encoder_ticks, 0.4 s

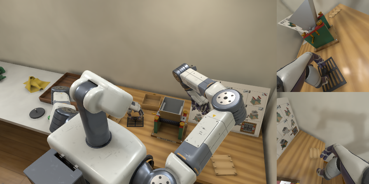R joints 110 12 -112 78 92 -109 145, 586 -120 1026, 0 0 -100, 6 -100 0, 35, tips 15 22 125, 24 72 125, 6 72 126, -10 41 66, -21 39 60. L joints 53 59 -75 91 91 -40 -34, 545 269 768, 0 0 -100, -59 81 0, 32, tips 15 -25 124, 24 -72 125, 6 -72 125, -10 -40 65, -21 -39 59. Torso joints 670. Base. Camera -201 -365 1780, 61 49 -63, 60 -80 -3
3301,2186,774,2935,3100,811,3695,35,15,22,125,24,72,125,6,72,126,-10,41,66,-21,39,60,2655,2722,1194,3082,3088,1590,1663,32,15,-25,124,24,-72,125,6,-72,125,-10,-40,65,-21,-39,59,670,0,0,2048

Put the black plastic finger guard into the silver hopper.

3301,2186,774,2935,3100,811,3695,35,15,21,125,24,72,126,6,72,125,-10,41,66,-21,39,60,2653,2721,1194,3081,3086,1592,1663,34,15,-25,124,24,-70,125,6,-69,125,-10,-40,66,-21,-39,60,670,0,0,2048
